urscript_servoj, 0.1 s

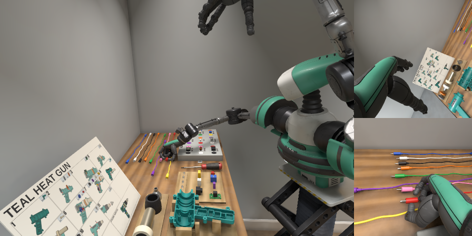R joints 40 75 -38 106 42 -54 93, 584 -382 -4, 35 34 -87, 70 -72 0, 12, tips 18 28 106, 18 66 107, 6 44 75, -10 40 66, -21 39 59. L joints 151 16 -64 42 86 -106 -15, 475 136 598, 34 20 -92, -73 68 -12, 96, tips 15 12 123, 21 -106 124, 4 -106 125, -13 -107 122, -28 -104 102. Torso joints 210. Base. Camera 717 664 536, -19 -94 -27, -98 21 -5
servoj([0.7058, 1.3026, -0.6594, 1.8586, 0.7402, -0.9448, 1.6228]) # right
rq_move(224) # right
set_thumb([0.018, 0.028, 0.106]) # right
set_index([0.018, 0.066, 0.107]) # right
set_middle([0.006, 0.044, 0.075]) # right
set_ring([-0.010, 0.040, 0.066]) # right
set_little([-0.021, 0.039, 0.059]) # right
servoj([2.6406, 0.2745, -1.1118, 0.7264, 1.4923, -1.8413, -0.2622]) # left
rq_move(0) # left
set_thumb([0.015, 0.012, 0.123]) # left
set_index([0.021, -0.106, 0.124]) # left
set_middle([0.004, -0.106, 0.125]) # left
set_ring([-0.013, -0.107, 0.122]) # left
set_little([-0.028, -0.104, 0.102]) # left
set_torso([0.210])
set_base([0.000, 0.000, 0.0000])

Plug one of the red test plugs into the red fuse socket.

servoj([0.7043, 1.2940, -0.6648, 1.8483, 0.7408, -0.9441, 1.6197]) # right
rq_move(228) # right
set_thumb([0.017, 0.030, 0.106]) # right
set_index([0.017, 0.064, 0.108]) # right
set_middle([0.007, 0.044, 0.074]) # right
set_little([-0.021, 0.039, 0.060]) # right
servoj([2.6437, 0.2639, -1.1142, 0.7090, 1.4900, -1.8393, -0.2695]) # left
set_base([0.000, 0.000, -0.0001])
